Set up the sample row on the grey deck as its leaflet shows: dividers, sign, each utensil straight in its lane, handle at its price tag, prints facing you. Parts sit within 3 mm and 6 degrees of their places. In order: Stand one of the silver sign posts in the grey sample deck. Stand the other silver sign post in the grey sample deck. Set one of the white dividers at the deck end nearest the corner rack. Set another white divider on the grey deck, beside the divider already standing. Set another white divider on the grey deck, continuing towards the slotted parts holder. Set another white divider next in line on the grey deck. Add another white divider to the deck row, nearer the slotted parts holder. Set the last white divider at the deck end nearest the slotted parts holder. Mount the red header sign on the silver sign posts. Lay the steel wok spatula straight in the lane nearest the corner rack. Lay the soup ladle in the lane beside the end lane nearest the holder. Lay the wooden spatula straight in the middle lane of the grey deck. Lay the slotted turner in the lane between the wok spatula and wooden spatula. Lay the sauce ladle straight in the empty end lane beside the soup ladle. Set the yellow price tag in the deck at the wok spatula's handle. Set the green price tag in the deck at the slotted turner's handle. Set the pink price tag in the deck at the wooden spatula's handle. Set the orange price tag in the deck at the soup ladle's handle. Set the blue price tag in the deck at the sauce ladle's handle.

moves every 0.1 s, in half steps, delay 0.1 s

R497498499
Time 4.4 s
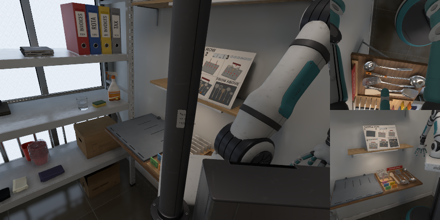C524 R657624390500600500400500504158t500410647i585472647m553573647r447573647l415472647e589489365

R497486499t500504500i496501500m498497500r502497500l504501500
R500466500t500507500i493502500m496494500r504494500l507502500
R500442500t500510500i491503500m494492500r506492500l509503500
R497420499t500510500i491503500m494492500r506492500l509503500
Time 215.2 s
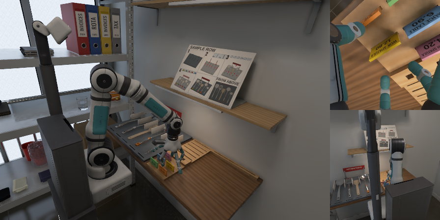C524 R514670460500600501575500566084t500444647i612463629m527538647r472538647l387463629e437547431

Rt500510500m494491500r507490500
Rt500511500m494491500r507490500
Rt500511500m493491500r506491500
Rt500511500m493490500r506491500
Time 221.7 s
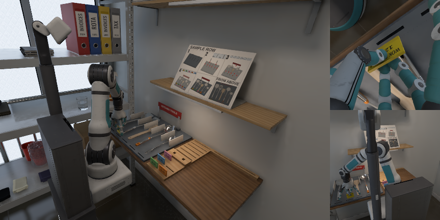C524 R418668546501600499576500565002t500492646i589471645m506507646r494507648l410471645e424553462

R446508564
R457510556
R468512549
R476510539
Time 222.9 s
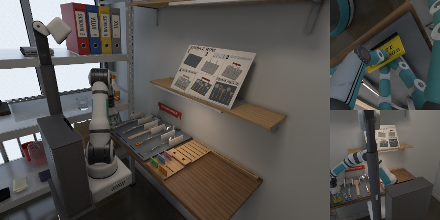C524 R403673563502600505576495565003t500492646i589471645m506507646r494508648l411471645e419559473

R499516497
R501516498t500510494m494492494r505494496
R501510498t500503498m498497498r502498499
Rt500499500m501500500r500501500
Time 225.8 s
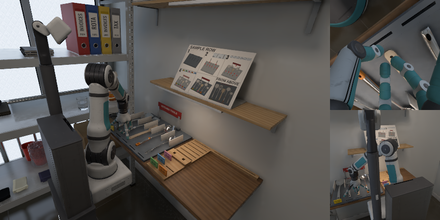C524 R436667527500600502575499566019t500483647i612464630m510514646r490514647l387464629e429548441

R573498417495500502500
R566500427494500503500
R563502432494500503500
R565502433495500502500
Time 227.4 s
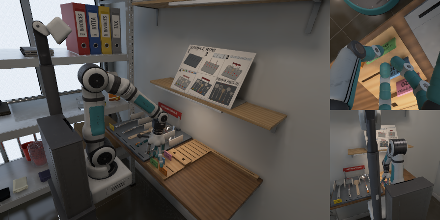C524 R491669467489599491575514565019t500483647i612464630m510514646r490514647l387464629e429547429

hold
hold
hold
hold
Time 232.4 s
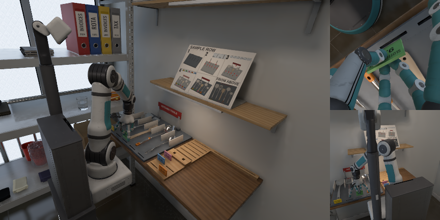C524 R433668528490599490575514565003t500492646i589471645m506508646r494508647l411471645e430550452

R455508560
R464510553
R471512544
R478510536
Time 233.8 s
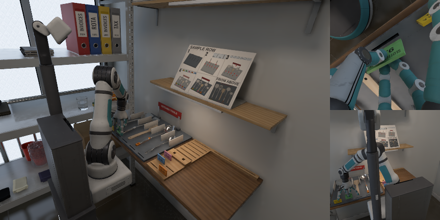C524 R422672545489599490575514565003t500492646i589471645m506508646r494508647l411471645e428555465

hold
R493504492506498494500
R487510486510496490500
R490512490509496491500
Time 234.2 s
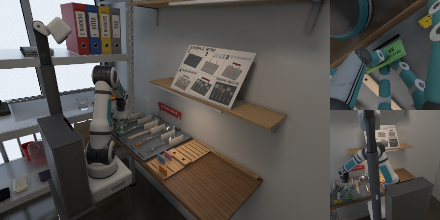C524 R420673544493600494574509566003t500492646i589471645m506508646r493507647l411471645e427554463

R497514494
R499516497
R501516498t500509495m495494496r506490494
R501510498t500503498m498498499r502497498
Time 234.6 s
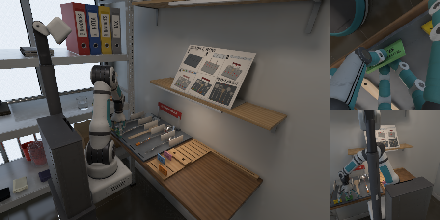C524 R420676543495600495574507567003t500492646i589471645m506508646r494507647l411471645e426554463

Rt500499500m500501500r499500500
hold
Rm500501499r500500499
Rt500500499m501501499r500501499
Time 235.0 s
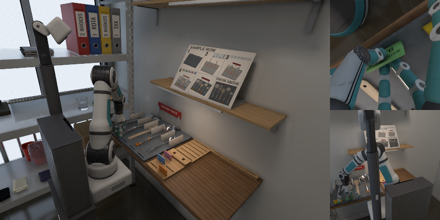C524 R420677543495600496574507567007t500490647i589471645m507510647r492509647l411471645e426554464

Rt500497499i502499499m502502499r498502499l498499499
Rt500493499i509497495m503504500r496505499l491497496
Rt500494500i513496492r497505500l484495491
Ri513496492r499503501l485495490
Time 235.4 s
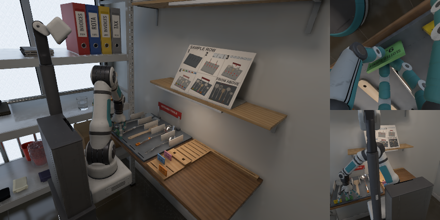C524 R420677544495600496574507567014t500485646i594469643m509512646r490512646l405469642e426554464

Rt500499501i513496491l488496491
Ri510497492l491497493
Ri508498494l494498495
Ri505498496l497499497
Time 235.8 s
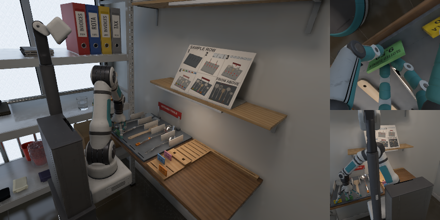C524 R420677544495600496574507567018t500483647i610464632m510514646r490514647l389464631e426554464

Rl498499498
R499494497
R499474497
R506452494i501500499
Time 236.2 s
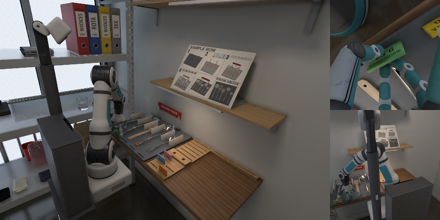C524 R420675544495600496574507567018t500483647i612463630m510514646r490514647l387463629e426554463

R531448478501500498500
R559454460
R580464446501500498500
R591472439502500497500
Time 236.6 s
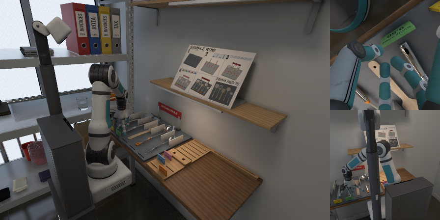C524 R428666538495600496574506567018t500483647i611464631m510514646r490514647l387463629e428551455

R596476434502500497500
R596474434502502497500
R596476434503502495500
R596478434
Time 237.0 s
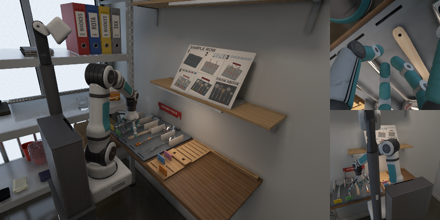C524 R449661524497600499575503567018t500483647i611464631m510514646r490514647l387463629e430548441

R591484439500500496500
R587494443500500496500
R580504446
R576510451
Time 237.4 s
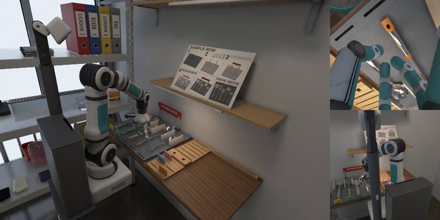C524 R471659510499600500575500566018t500483647i611464631m510514646r490514647l387463629e429547431

R573514451
R573516451
R572518453
R572520453
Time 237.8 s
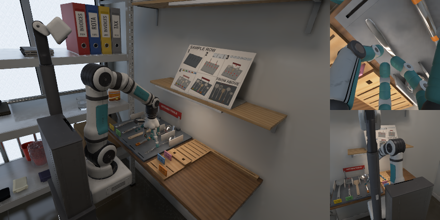C524 R484662501499600500575500567018t500483647i611464631m510514646r490514647l387463629e431547432

R572518453
R572518453499502497500
R572518453
R569518454
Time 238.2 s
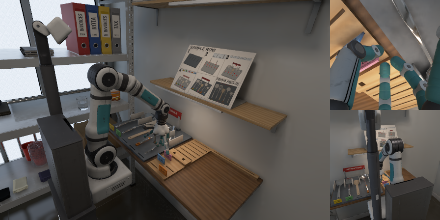C524 R502666490500600500575500566018t500483647i611464631m510514646r490514647l387463629e437547436

R559516460
R544512470
R523506483
R508500493
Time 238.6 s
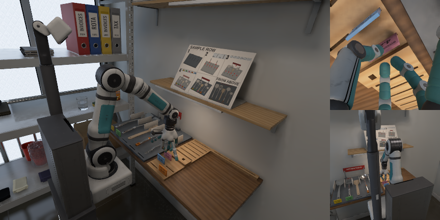C524 R511669484500600500575500566018t500483647i611464631m510514646r490514647l387463629e442548438

hold
hold
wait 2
R498516499
R497532498
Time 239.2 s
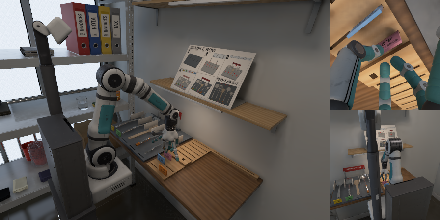C524 R512669484500600500575500566018t500483647i611464631m510514646r490514647l387463629e442548438

R497538498
R498532499
R499518497
R499506497
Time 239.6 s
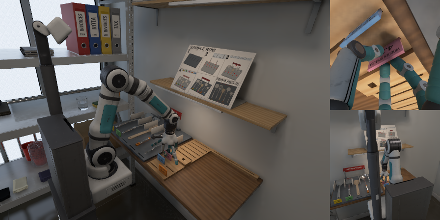C524 R511677484500600500575500566018t500483647i611464631m510514646r490514647l387463629e446549441

hold
Rt500502500m499499500r502498500
Rt500505500m497496500r503496500
Rt500505500r503495500
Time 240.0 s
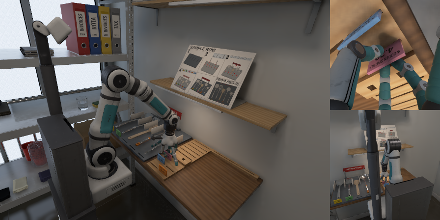C524 R511678484500600500575500566018t500483647i611464631m510514646r490513647l387463629e446549441

Rt500505500m497496500r504495500
Rt500505500m497496500r504495500
Rt500505500m497496500r505494501
Rt500501500m496495500r503496501
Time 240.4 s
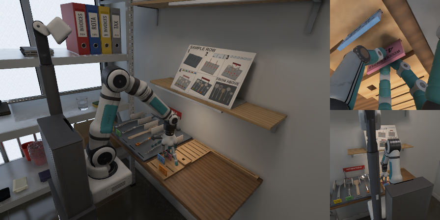C524 R511678484500600500575500566006t500490647i611464631m508509647r493509648l387463629e446549441

Rt500504498m497497498r504495496
Rt500509494i499500500m495494494r507491492l504501503
Rt500514491i496501503m492491492r509489490l506502505
Rt500515491i494502505m492490492r509488490l506502505
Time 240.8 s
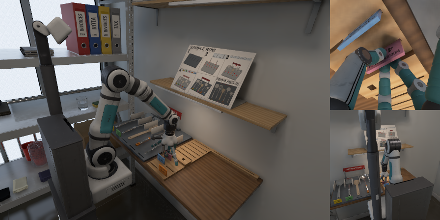C524 R511678484500600500575500566003t500491647i609464633m507508647r494507649l389464631e446549441

Rt500513492i495502504l506502505
Ri497501502l506502505
Ri499501501l506502504
Rr509488491l506502504
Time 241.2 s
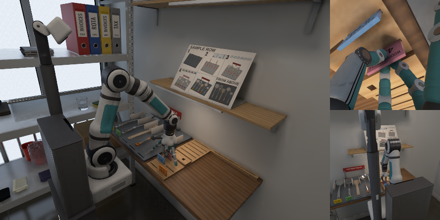C524 R511678484500600500575500566003t500492646i599468641m507508647r494507648l397466637e446549441

R499494497i501500499l506502504
R499476497l506502504
R499456497l507502504
R497442498i497501502l507502504
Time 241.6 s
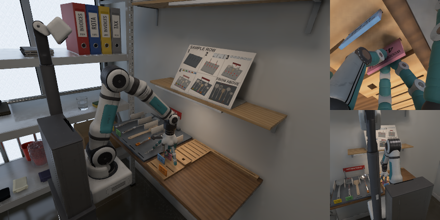C524 R511674484500600500575500566002t500492646i599468640m506508647r495507648l404468641e443549439

R489442496i496501503l505502503
R457456487
R423472482i499500500l502501501
R402484496i503499498
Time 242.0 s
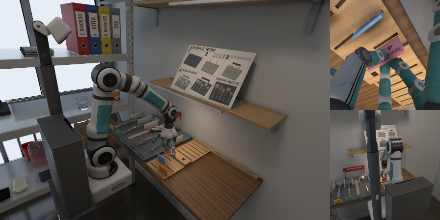C524 R507665483501600500575500566002t500492646i597469642m506508647r495507648l409470645e436547434

R396490518
R399498542
R405504559501500503500
R408506566
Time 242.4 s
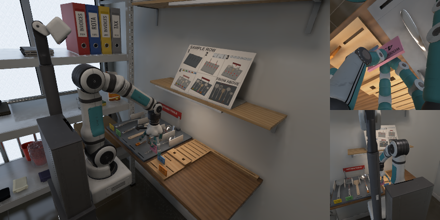C524 R483663488501600500575499566002t500492646i599468641m506508647r495507648l411471645e424547424

R408506566
R406504567
R406504567
R407506565
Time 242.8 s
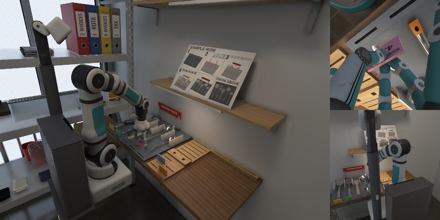C524 R465664501501600499575500566002t500492646i599468640m506508647r495507648l411471645e426547424

R411506565
R423510560
R439514556
R456520551
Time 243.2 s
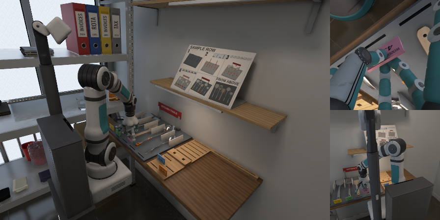C524 R446665515501600499575500566002t500492646i599468640m506508647r495507648l411471645e428547432

R465526547
R472526542
R479520534
R489512519
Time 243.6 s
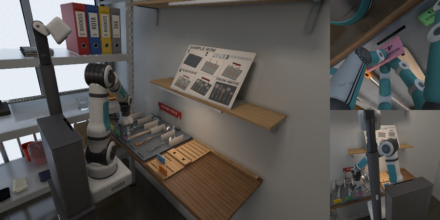C524 R437671526500600499575500566002t500492646i599468640m506508647r495507648l411471645e429548445

hold
hold
hold
R493498492504500500500m494490493r509487490
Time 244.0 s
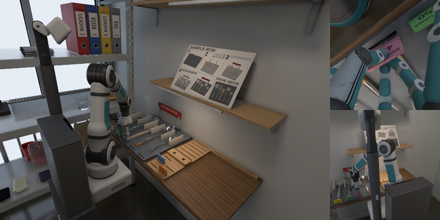C524 R436672528500600500575500566002t500492646i599468640m506508647r495507648l411471645e429549446

R490500485510500499500
R493506487
R497512494
R500516500
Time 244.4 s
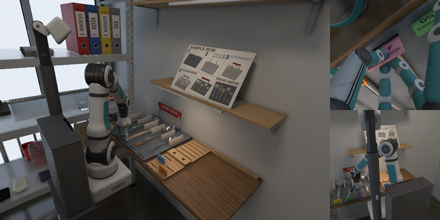C524 R435673526501600504575497566002t500491647i599468640m507507646r495507648l411471645e429548444

R500516500t500510494m495493495r506490493
R502510497t500503498m498498498r502497498
Rt500499500m501500500r500501500
hold
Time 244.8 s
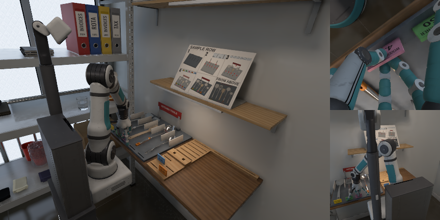C524 R435676526501600504575497566004t500490647i599468640m507508647r494508648l411471645e429548445

Rm500501500r500500499
Rt500500499m500501499r500500499
Rt500497499m501502499r498502499
Rt500493500i504498497m503505500r496506500l492497496
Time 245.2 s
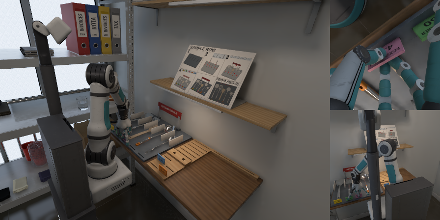C524 R435676526501600504575497566007t500489647i599468640m508509646r493509648l411471645e429548445

Rt500493500i506498496r496505499l487496492
Rt500497501m501503501r498504500l487496492
Ri504499496m500501500l487496491
Ri509497492l489496491
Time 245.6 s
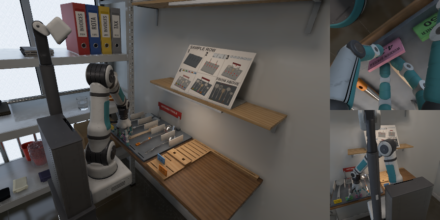C524 R435676526501600504575497566018t500483647i603467638m510513647r490514647l398467638e429548445

Ri510497491l492497493
Rt500500499
Ri506498495
R499494497
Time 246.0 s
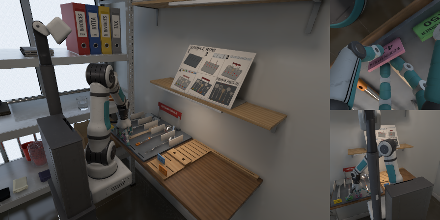C524 R435676526501600504575497566018t500483646i609465633m510513646r490514647l388463630e429548445

R499472497i504499496l499500499
R506450494i502499498
R536446477
R570456457497500501500
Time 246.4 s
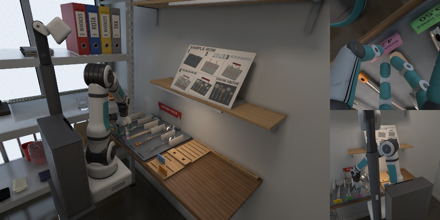C524 R438668524501600504575497566018t500483646i613463629m510513646r490514647l387463629e429547438

R591468443
R599474436497500501500
R603476434496500500500
R604478432
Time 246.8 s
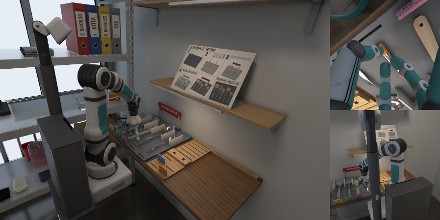C524 R458662511499600503575499566018t500483646i613463629m510513646r490514647l387463629e428547428

R602480431497500498500
R599484429495500497500
R585492426
R568502423496500500500
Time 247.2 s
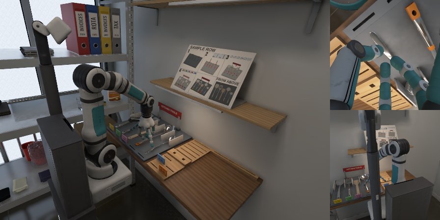C524 R479658497499600501575500566018t500483646i613463629m510513646r490514647l387463629e425547425

R554512423
R546518421497500501500
R543520419
R542522416496500500500
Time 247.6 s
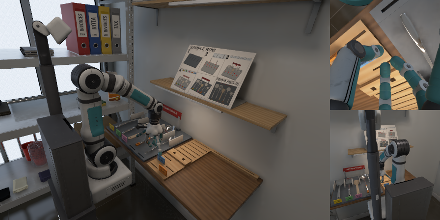C524 R489662480498600500575502566018t500483646i613463629m510513646r490514647l387463629e423547424

R543522419496500500500
R543522419497500501500
R541522418497500501500
R540520419497500501500
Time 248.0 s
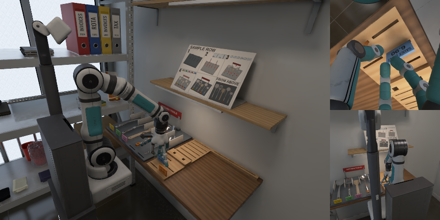C524 R498666462497600498575504566018t500483646i613463629m510513646r490514647l387463629e424547427

R535518433
R527514447497500501500
R515508469
hold
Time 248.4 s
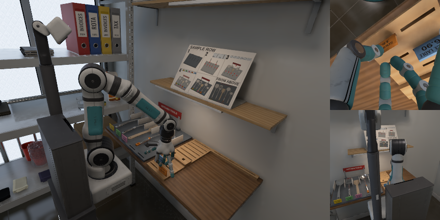C524 R504669451496600498575505566018t500483646i613463629m510513646r490514647l387463629e428547428

R501500498
hold
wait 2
R500500500
hold
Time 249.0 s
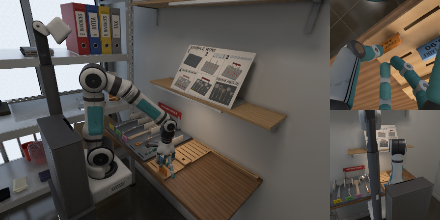C524 R504669451496600497575505566018t500483646i613463629m510513646r490514647l387463629e428547428

hold
R501516498
R499532497
R499536497
R499532497
